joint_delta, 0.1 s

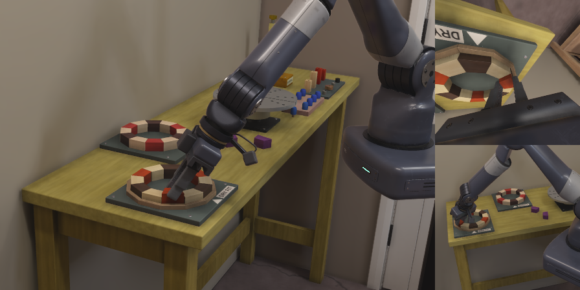R joints -24 51 82 -40 24 63, 626 186 45, 52 -6 -85, 10 99 -1, 25. Torso joints 541. Base. Camera 807 1270 552, -22 -91 -35, -97 22 5

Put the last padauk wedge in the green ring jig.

R499506500490496512495 B500500500
